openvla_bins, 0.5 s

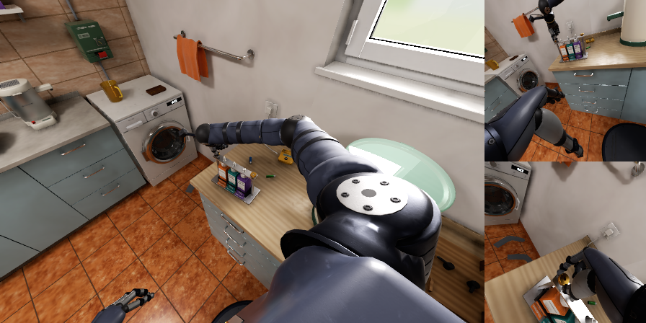R -119 -38 859, 0 68 73, 22 -71 67, 3, tips 2 33 124, 26 56 125, 7 45 68, -10 42 61, -22 41 56. L -262 416 476, 33 59 74, -7 80 -60, 96, tips 15 12 123, 21 -106 124, 4 -106 125, -13 -107 122, -28 -104 102. Base. Head -44 47. Camera 778, 0 -68 -73

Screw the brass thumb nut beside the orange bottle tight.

128 128 128 128 128 128 2 133 127 127 123 130 128 128 128 129 128 128 128 128 128 128 128 128 128 128 128 128 255 128 128 128 128 128 128 128 128 128 128 128 128 128 128 128 128 128 128 128 128
